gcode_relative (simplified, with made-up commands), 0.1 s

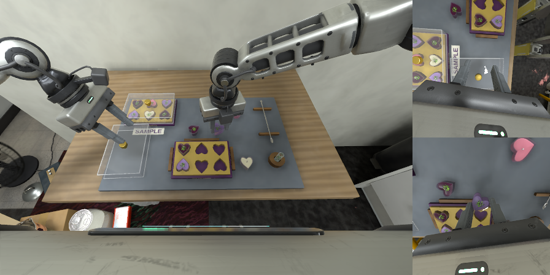R 401 -42 71, 1 0 -100, 25 -97 0, 36. L 345 218 135, -7 -42 -91, -99 16 1, 46. Base. Head 0 58. Camera 109 0 479, 53 0 -85, 0 -100 0

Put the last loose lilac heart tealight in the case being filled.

T1 G91 G1 X-16.2 Y-1.8 Z-0.7 A-0.3 B0.0 C9.0 S34.2
